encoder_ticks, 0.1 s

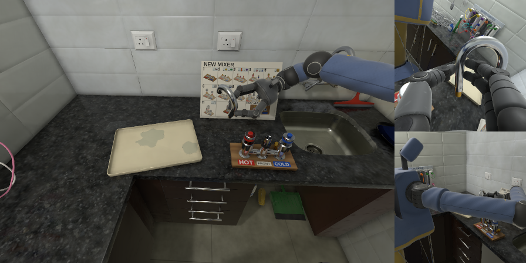R joints 88 67 -91 107 -41 64 111, 643 -216 233, -34 90 -27, 78 43 46, 15, tips 0 -20 176, 15 18 178, -15 17 178. Torso joints 659. Base. Head -6 44. Camera 138 -17 618, 71 -7 -70, -10 -99 -1
3053,2807,1009,3261,1583,2775,3308,15,0,-20,176,15,18,178,-15,17,178,659,0,0,2048,1981,2547

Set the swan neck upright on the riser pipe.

2978,2885,1065,3265,1641,2849,3475,0,0,12,159,15,-10,165,-15,-10,165,658,0,0,2048,1983,2547
